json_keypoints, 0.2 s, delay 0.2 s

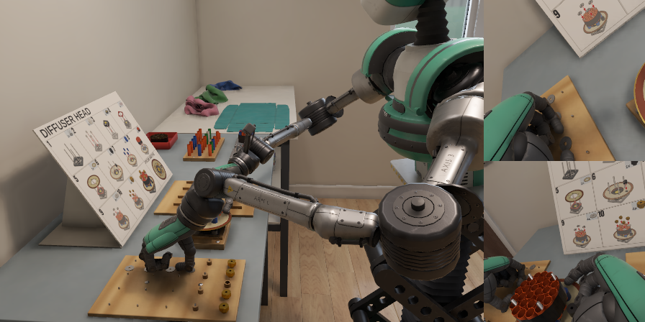R 526 92 879, 2 86 -50, 100 -2 2, 46, tips 17 5 124, 15 89 125, 6 44 74, -10 40 66, -21 39 59. L 578 258 823, 0 0 -100, -100 2 0, 12, tips 17 -28 106, 17 -66 107, 6 -44 74, -10 -40 66, -21 -39 60. Base. Camera 375 927 1296, 8 -94 -34, -100 -8 -2
{"right": {"points": [523.1, -12.0, 939.2, 492.6, 92.1, 878.1, 558.9, 91.0, 879.2], "thumb": [17.4, 4.8, 124.1], "index": [14.7, 88.7, 125.5], "middle": [6.2, 43.6, 74.0], "ring": [-9.5, 39.9, 66.1], "little": [-21.4, 39.3, 59.3]}, "left": {"points": [578.0, 258.0, 943.3, 561.8, 258.0, 823.3, 593.7, 257.3, 823.3], "thumb": [17.3, -27.7, 106.0], "index": [17.5, -65.5, 107.1], "middle": [5.9, -43.7, 74.4], "ring": [-9.8, -40.2, 65.9], "little": [-21.4, -39.1, 59.8]}, "base": [0.0, 0.0, 0.000]}

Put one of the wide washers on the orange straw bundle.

{"right": {"points": [523.8, -12.2, 935.3, 493.8, 91.5, 873.8, 558.0, 90.4, 874.3], "thumb": [16.4, 5.7, 125.1], "index": [12.9, 86.2, 125.4], "middle": [6.2, 43.6, 74.1], "ring": [-9.5, 39.8, 66.1], "little": [-21.1, 39.3, 58.9]}, "left": {"points": [578.7, 257.8, 942.9, 563.5, 257.9, 822.9, 592.3, 257.2, 822.8], "thumb": [17.3, -31.2, 106.5], "index": [17.5, -62.5, 108.1], "middle": [5.8, -44.1, 74.2], "ring": [-10.6, -40.2, 66.1], "little": [-21.5, -39.1, 59.8]}, "base": [0.1, -0.1, 0.000]}
